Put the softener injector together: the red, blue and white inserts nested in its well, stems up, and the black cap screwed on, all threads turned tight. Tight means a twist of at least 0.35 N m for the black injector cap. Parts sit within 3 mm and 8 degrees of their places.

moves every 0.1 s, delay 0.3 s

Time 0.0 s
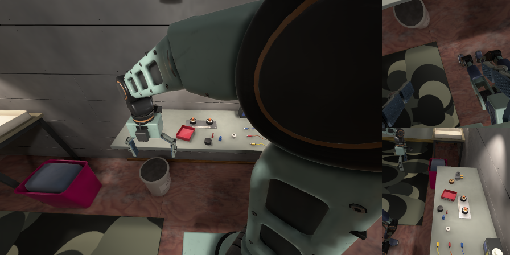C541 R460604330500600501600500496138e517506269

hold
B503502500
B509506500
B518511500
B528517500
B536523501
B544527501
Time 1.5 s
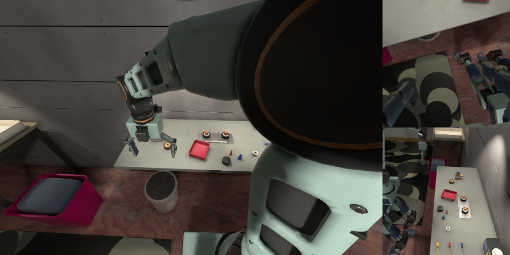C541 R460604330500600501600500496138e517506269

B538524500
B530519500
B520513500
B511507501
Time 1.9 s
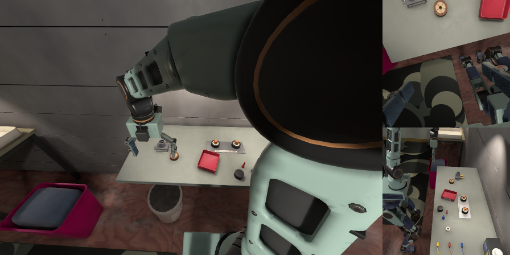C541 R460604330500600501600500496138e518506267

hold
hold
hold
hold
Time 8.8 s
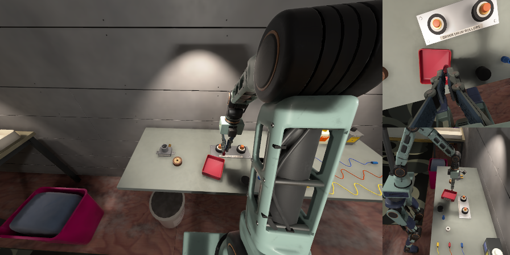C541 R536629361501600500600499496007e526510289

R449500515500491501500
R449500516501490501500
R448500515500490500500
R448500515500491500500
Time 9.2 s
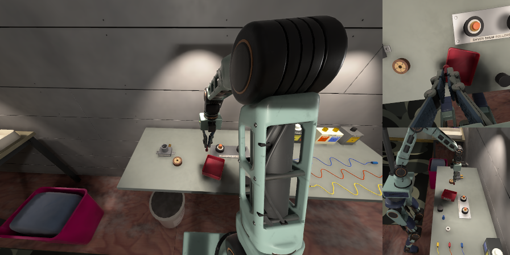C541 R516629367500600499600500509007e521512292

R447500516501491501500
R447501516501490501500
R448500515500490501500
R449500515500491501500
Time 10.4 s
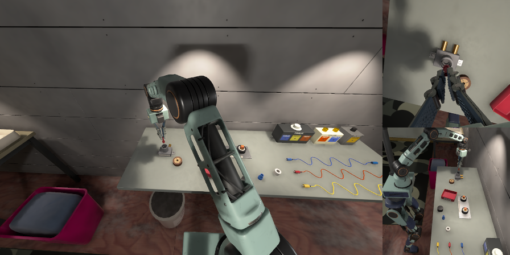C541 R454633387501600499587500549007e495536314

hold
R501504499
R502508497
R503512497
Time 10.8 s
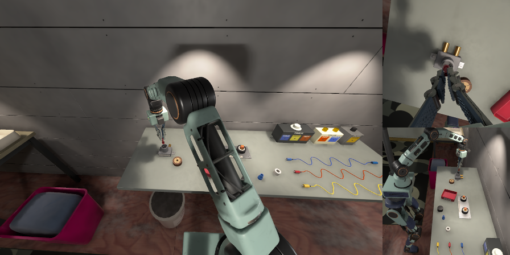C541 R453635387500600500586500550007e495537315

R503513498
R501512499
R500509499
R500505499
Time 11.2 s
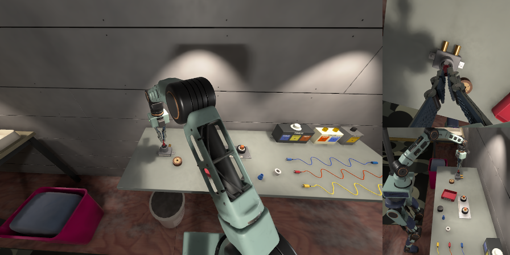C541 R454639386500600500586500550007e495537315

R500502500
hold
hold
hold
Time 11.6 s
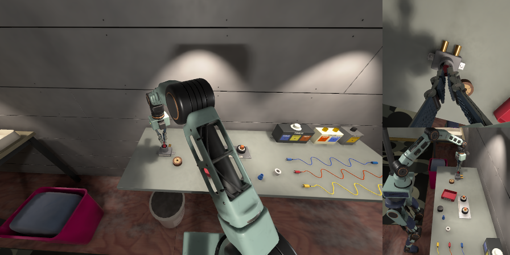C541 R454642386500600500586500550007e494538315

R500502500
R500505500
R500506500
R500505500
R500505500
R500505500
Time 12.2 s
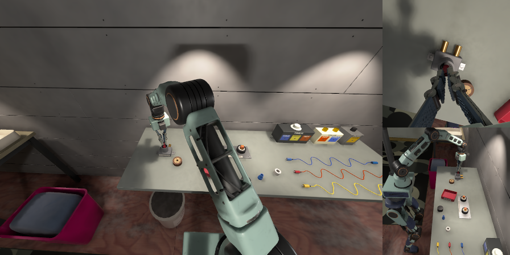C541 R454644386500600500586500550007e494538316

R500505500
R500505500
R500506500
R500506500
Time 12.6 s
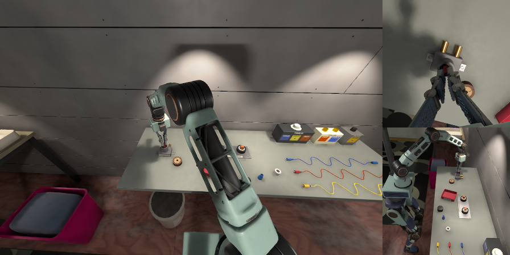C541 R454646386500600500586500550007e494539316

R500505500
R500505500
R500505500
R500505500
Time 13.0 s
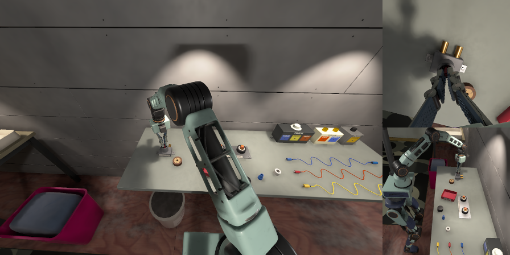C541 R454649386500600500586500550007e494540317

R500503500
hold
hold
R500500500500500500540
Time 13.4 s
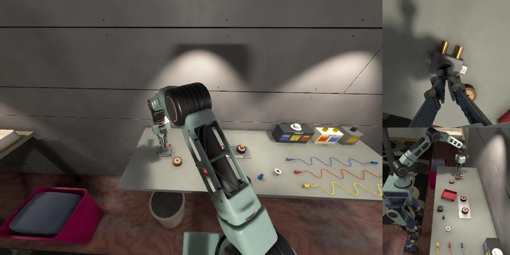C541 R454650386500600500586500550007e493541318

R500499500500500500540
R500497500500500500540
R500495500500501500534
R500490500500502500500
R502484499500503500500
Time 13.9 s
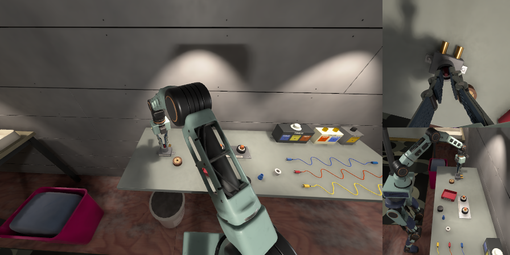C541 R454650386500600500586500550029e493540317

R515478495500507500500
R531476490499511500500
R543483487499512500500
R549492485500511500500
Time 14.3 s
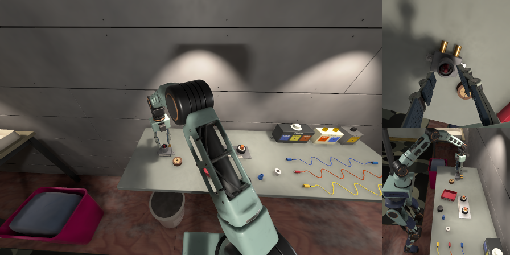C541 R455645385500600500588500547050e494539316

R549498484500510500500
R550499484499510499500
R551500484499510499500
R551500484500511500500
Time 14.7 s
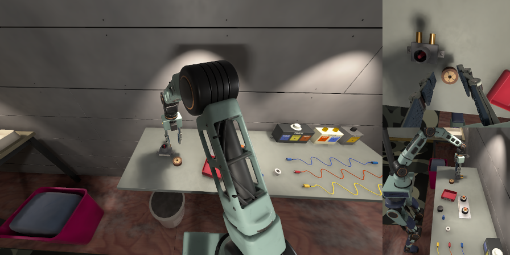C541 R477638378499600501596500529050e506525307

R552500484500511500500
R550500484499510499500
R549500485499510499500
R552500484499510499500
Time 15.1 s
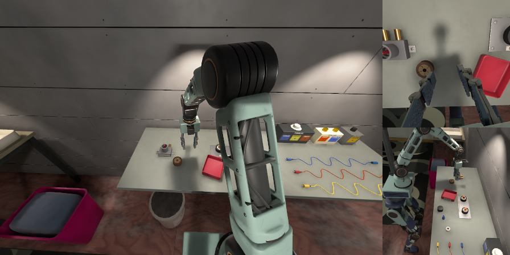C541 R497638372499600501599501515050e513519302

R551500484500510499500
R550500484500510500500
R551500484500510500500
R551500484499510499500
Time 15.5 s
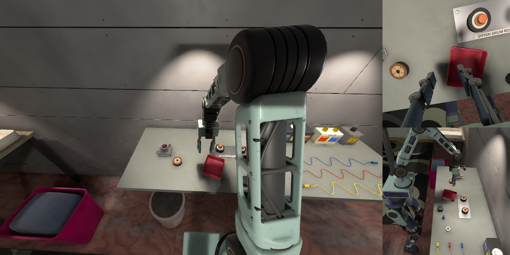C541 R522638364500600500600500497050e523513295

R551500484499510499500
R550500484500510499500
R550500485500510499500
R551501484500511500500e511500500
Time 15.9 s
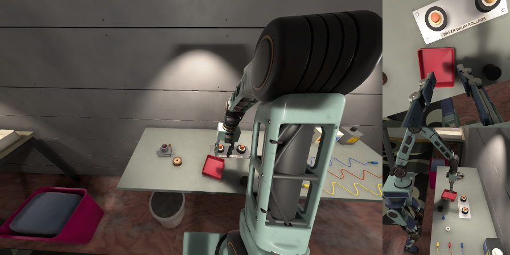C541 R545638356500600500598500482050e530511291

R551503484500511500500
R550505485499511499500
R551509485499512499500
R548514485500513499500
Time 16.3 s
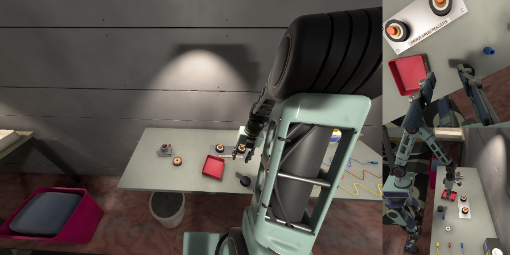C541 R564639350499600500595501468050e534511290

R542522487500513499500
R533528490500512500500
R519527494500509499500
R508521497500506499500
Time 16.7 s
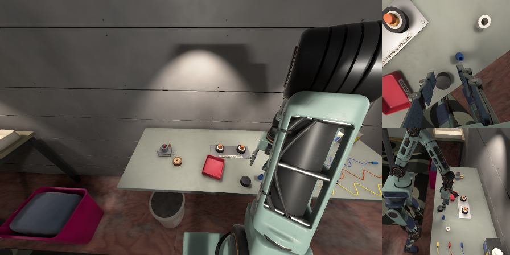C541 R586644343500600500587500451050e541513294

R500510500
hold
hold
hold
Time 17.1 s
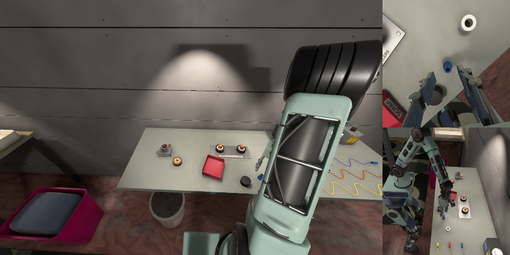C541 R593654340500600500581500441050e548519302

R502506498500500500482
R503511497
R502514498
R501513499
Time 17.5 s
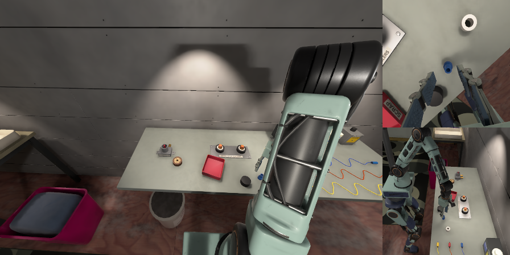C541 R593655340500600500581500441050e549520302

R500507500
hold
hold
R500500500500500500468
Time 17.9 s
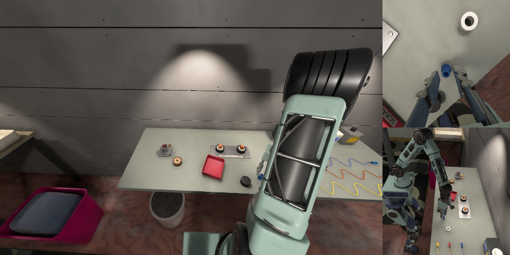C541 R594660339500600500581500441032e551522305

hold
hold
hold
hold
hold
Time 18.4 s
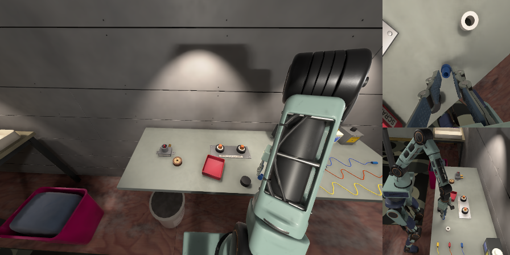C541 R594660339500600500581500441020e551522305

hold
hold
R500491500500498500500
R499481500500496500500
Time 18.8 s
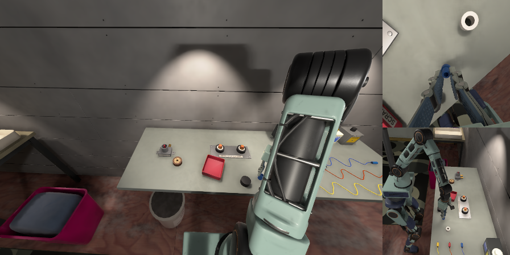C541 R594660339500600500581500441016e551522305

R492468502500493500500
R483459506500490500500
R472460509500487500500
R462468512500486500500
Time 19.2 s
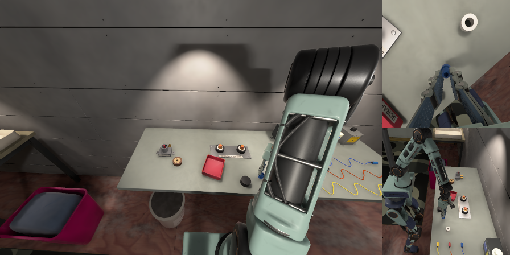C541 R593655339500600500583500444016e548518300

R455476514499487500500
R451482515499488501500
R448487517500488501500
R449491516500488500500
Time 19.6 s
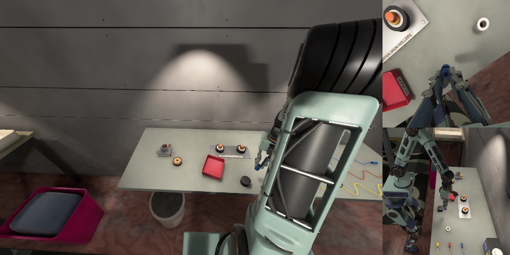C541 R580638344501600500592500461016e538511289

R449494516500489500500
R448495517500489501500
R449497517500490501500
R449499517500490501500
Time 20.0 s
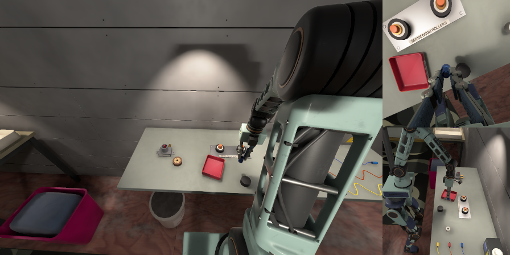C541 R557633352501600500598499479016e532509286

R447500517500490501500
R448500516500490501500
R448500517501490501500
R449500517501490500500
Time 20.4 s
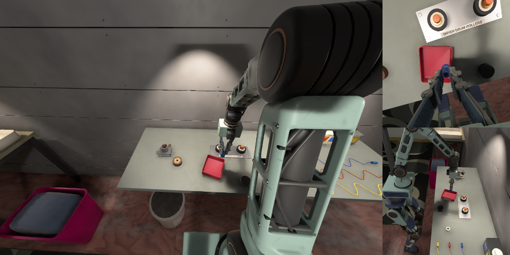C541 R537632358501600500600499492016e528510288

R449500516500490500500
R447500517500490501500
R447500517500490501500
R449500517501490501500e478513515
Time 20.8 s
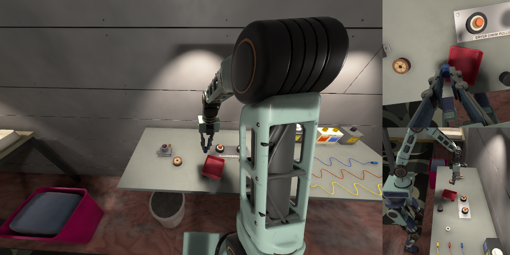C541 R511632367501600500600499510016e519514295

R449500517501490501500
R448500516501490501500
R449501517500490500500
R448502517500490500500
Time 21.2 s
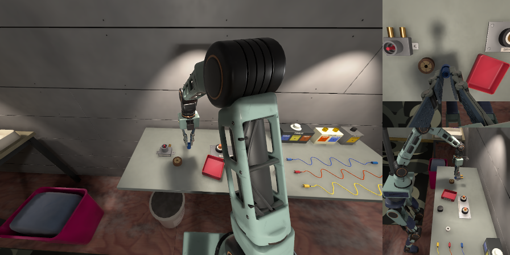C541 R491632374500600500597500523016e512518301

R450507516501490501500
R455511514501489501500
R471515510501491501500
R487517505500494501500
